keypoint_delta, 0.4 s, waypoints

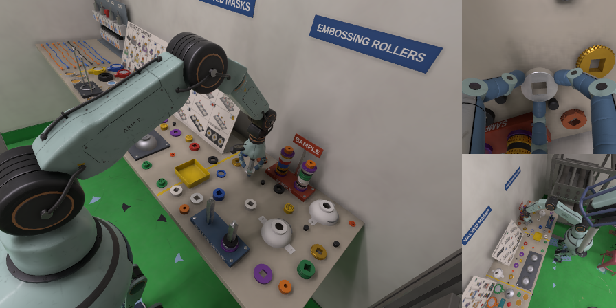R 152 641 674, 1 100 1, 18 -1 98, 40, tips 0 -28 146, 25 15 146, -23 14 147. Base. Camera 678, 7 65 76, 99 -11 0

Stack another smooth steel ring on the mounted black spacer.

R493406475505500513494501484t500514495i485491493m516490492 B500500500
